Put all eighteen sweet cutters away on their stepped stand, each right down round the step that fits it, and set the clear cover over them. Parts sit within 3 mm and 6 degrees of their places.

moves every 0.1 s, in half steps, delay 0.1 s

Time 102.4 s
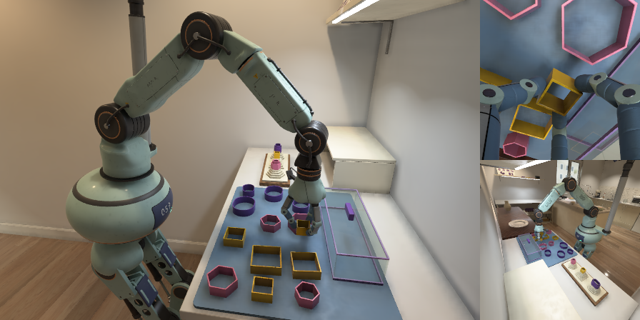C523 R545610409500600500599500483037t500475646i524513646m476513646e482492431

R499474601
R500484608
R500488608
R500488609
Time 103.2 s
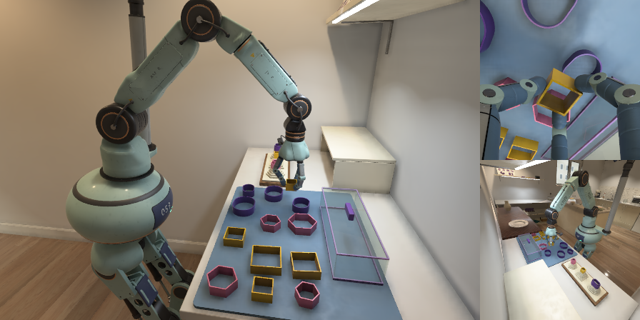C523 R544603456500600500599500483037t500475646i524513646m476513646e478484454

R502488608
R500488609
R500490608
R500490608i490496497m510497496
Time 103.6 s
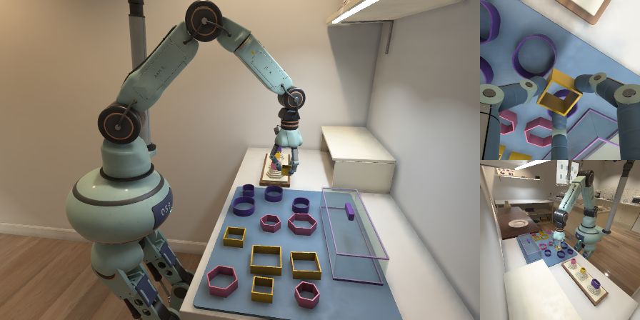C523 R544601479500600500599500483037t500475646i524513646m476513646e478484464

R500490608
R500490608
R500488608
R500488608
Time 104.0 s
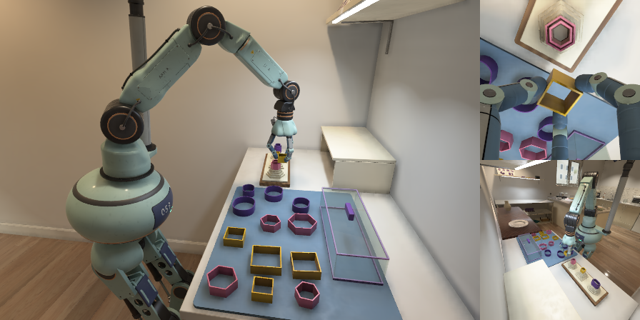C523 R543598503500600500598500483037t500475646i524513646m477514646e478487475

R502490608
R502492608
R499500599
R500514585
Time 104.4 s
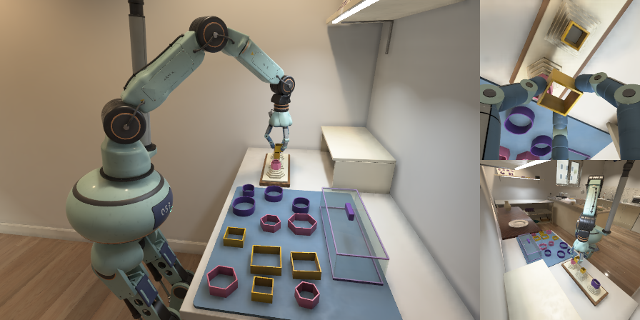C523 R543597526500600500598500483037t500475646i524513646m477514646e478492487

R500524561
R501530533
R500524512
R502512502i489497496m509495497
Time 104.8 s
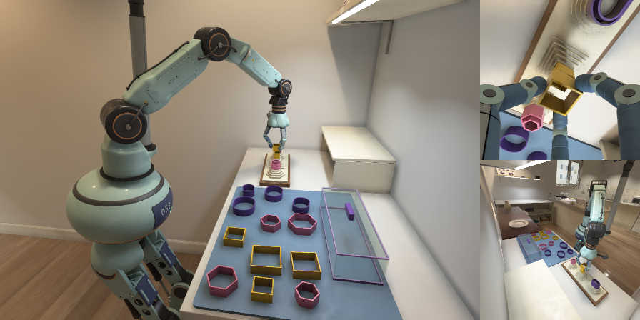C523 R543602535499600500599501483037t500475646i524513646m477514646e480498492

R500502500
hold
R500500500500500498500
hold
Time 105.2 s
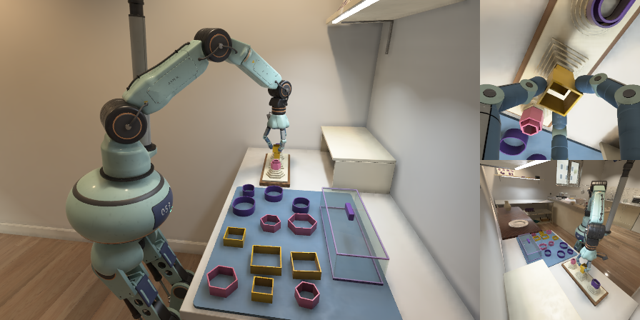C523 R543603535500600501598500483037t500475646i523514646m476513646e480498492

Ri490496496m511496496
hold
R502502500500498500500
R502512500500496502500
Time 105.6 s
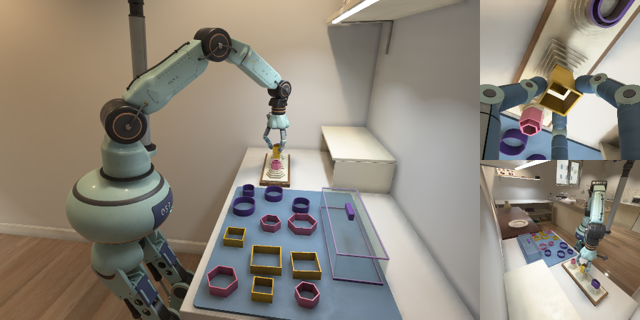C523 R543603535500600501599500483037t500475646i523514646m476513646e480498492

R500524500
R500532500
R500532500
R500530498
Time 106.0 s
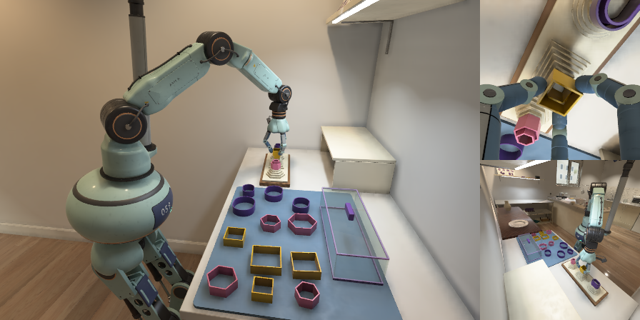C523 R543609535499600500599501484037t500475646i523514646m476513646e482501493

R500524500
R500514500
hold
hold
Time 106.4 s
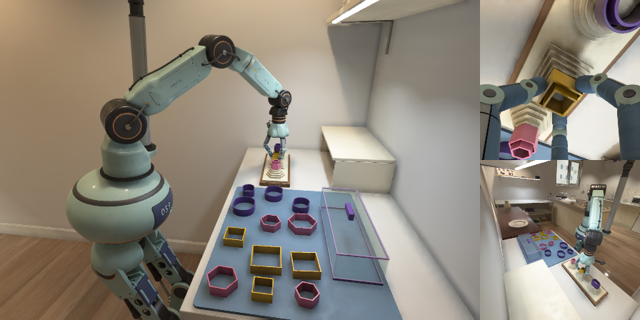C523 R543612535500600500599501484037t500475646i523514646m476513646e483503494

hold
Rt500502499i495498498m506498498
Rt500499500i499500500m501500500
Rt500498500i502501500m498501500
Rt500496500i503502500m496502500
Rt500492500i506504500m494504500
hold
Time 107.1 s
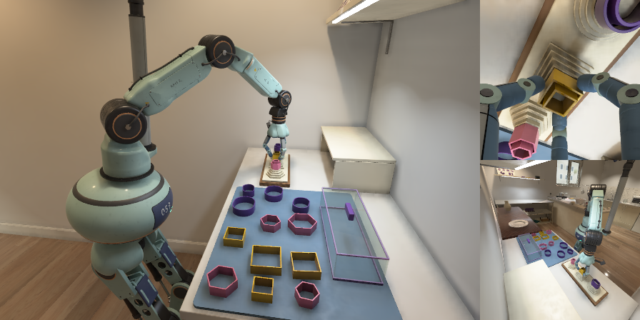C523 R543612535500600500599500484046t500470646i527516646m472515646e483503494

Ri503502500m498502500
Rt500498501
R500490500
R500470498
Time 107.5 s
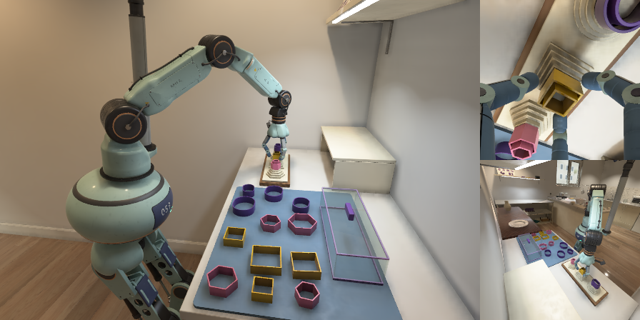C523 R543612535500600500599500484054t500465647i530518646m470517646e483503493

R499454480
R497448445
R496462416500498500500
R495482398500496500500
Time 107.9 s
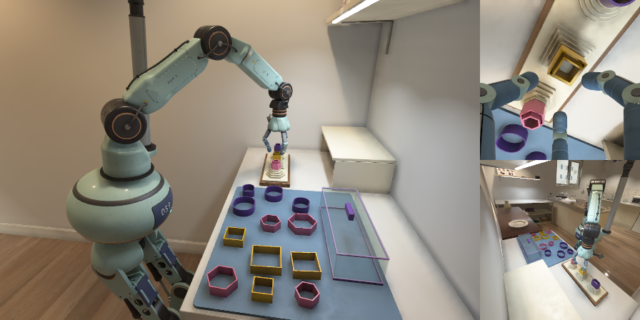C523 R543602525500600501599500485054t500465647i530518646m470517646e480494486

R494498391500494500500
R494504391500494500500
R494506390498494502500
R494504391498494502500
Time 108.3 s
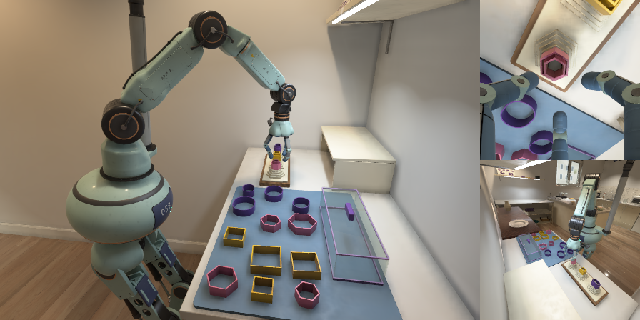C523 R542603501500600501599500489054t500465647i530518646m470517646e478487474

R494504390500494500500
R494504391500494500500
R494504390498492500500
R494504390498492500500
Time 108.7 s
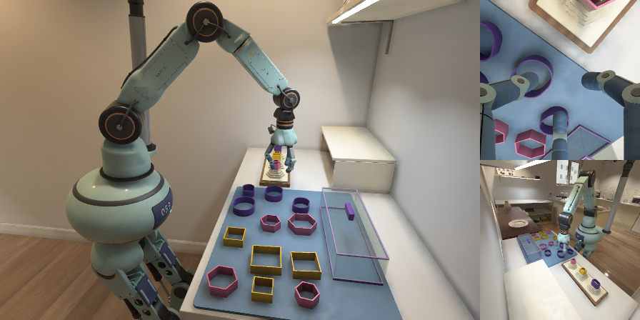C523 R541603477500600501600500495054t500465647i530518646m470517646e477483463

R494506391498492502500
R496504392498492502500
R494504390500492500500
R494504390500492500500
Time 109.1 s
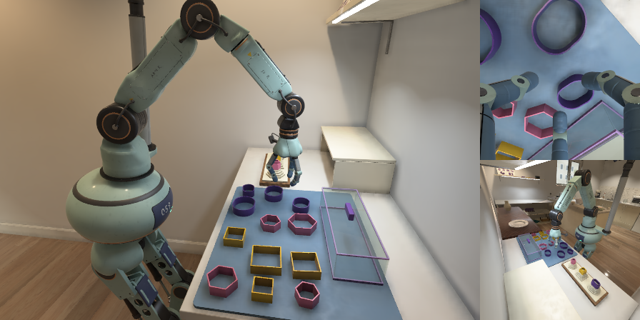C523 R540604453500600501600500501054t500465647i530518646m470517646e477482452

R494506391498492500500
R496506390498492500500
R496504390498494500500
R494504390498494500500
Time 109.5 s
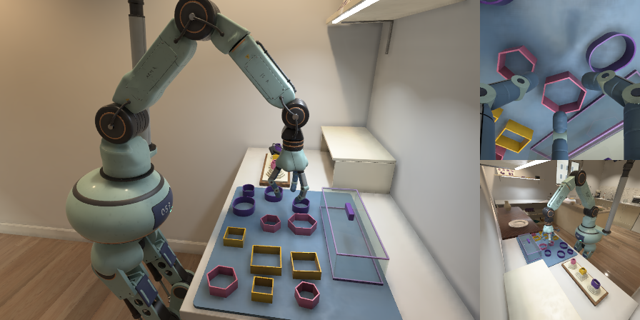C523 R540606428500600501600500507054t500465647i530518646m470517646e477484441

R494504391498492500500
R494506393500492500500
R496504392500492500500
R494504390498494500500
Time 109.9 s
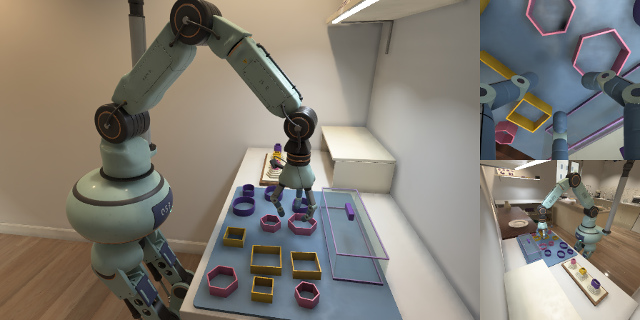C523 R539606405500600501599500513054t500465647i530518646m470517646e478488430

R495506388498494500500
R494506391498494500500
R496506390498494500500
R496506392498494500500
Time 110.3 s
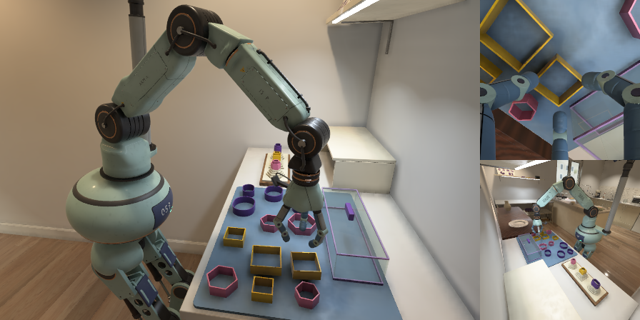C523 R538608381500600500598500517054t500465647i530518646m470517646e478494418

R495512398498494500500
R497520412
R497526435498498500500
R498528463
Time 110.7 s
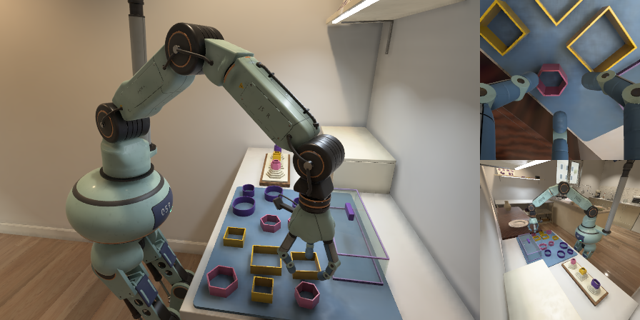C523 R537611361500600500598500520054t500465647i530518646m470517646e479504407

R501522484
hold
R500502500500500500500
hold
